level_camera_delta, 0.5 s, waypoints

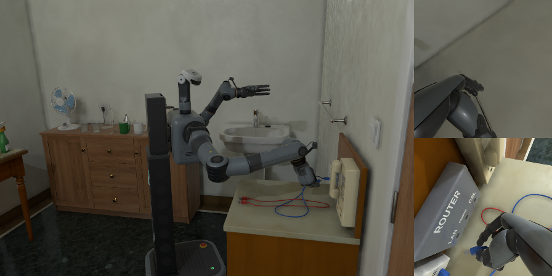R 477 579 1350, 58 57 58, -2 72 -69, 0, tips 15 36 123, 24 58 124, 6 45 64, -14 42 56. L 326 214 1920, 75 -10 -65, -66 -5 -75, 96, tips 17 13 122, 29 -106 123, 6 -107 125, -18 -107 121. Base. Camera 661, -1 26 97, 100 3 0

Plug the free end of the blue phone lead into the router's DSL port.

R480490463560536514500t504516494i499484494m500500500r500500500 L500500500500500500500 B500500500
